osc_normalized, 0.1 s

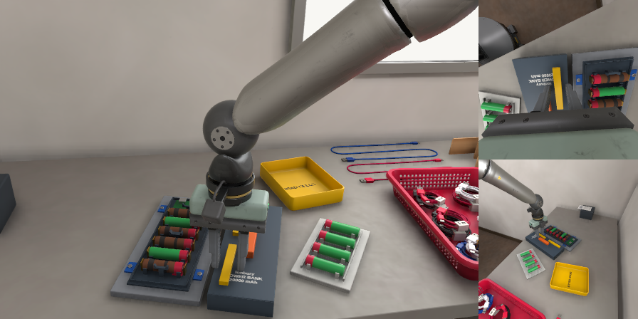R 516 -319 863, 0 -1 -100, 95 -31 0, 30. Camera 604 216 1301, -17 -89 -43, -98 17 3

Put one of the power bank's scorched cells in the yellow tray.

[0.001, -0.003, 0.030, 0.001, -0.002, -0.006, 0.46]
